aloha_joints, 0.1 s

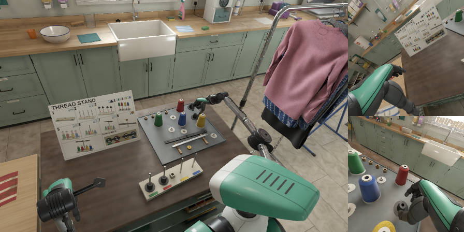R joints 100 43 -64 50 90 -65 7, 741 -325 59, 0 37 -93, 100 2 1, 27, tips 15 18 124, 15 76 126, 6 44 74, -10 41 66, -21 39 60. L joints 111 79 -33 87 82 -115 3, 416 503 294, 0 0 -100, -100 0 0, 96, tips 15 12 123, 21 -106 124, 4 -106 125, -13 -107 122, -28 -104 102. Torso joints 143. Base. Camera 16 449 975, 57 -46 -68, -57 -82 8
[1.935, 1.375, -0.581, 1.514, 1.428, -2.013, 0.052, 1.00, 0.015, 0.012, 0.123, 0.021, -0.106, 0.124, 0.004, -0.106, 0.125, -0.013, -0.107, 0.122, -0.028, -0.104, 0.102, 1.746, 0.758, -1.115, 0.869, 1.564, -1.141, 0.130, 0.28, 0.015, 0.018, 0.124, 0.015, 0.076, 0.126, 0.006, 0.044, 0.074, -0.010, 0.041, 0.066, -0.021, 0.039, 0.060, 0.143, 0.000, 0.000, 0.000]

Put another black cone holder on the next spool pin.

[1.935, 1.375, -0.581, 1.513, 1.428, -2.013, 0.052, 1.00, 0.015, 0.012, 0.123, 0.021, -0.106, 0.124, 0.004, -0.106, 0.125, -0.013, -0.107, 0.122, -0.028, -0.104, 0.102, 1.705, 0.767, -1.110, 0.887, 1.562, -1.108, 0.127, 0.28, 0.014, 0.017, 0.124, 0.015, 0.075, 0.126, 0.006, 0.044, 0.074, -0.010, 0.040, 0.065, -0.022, 0.039, 0.059, 0.143, 0.000, 0.000, 0.000]
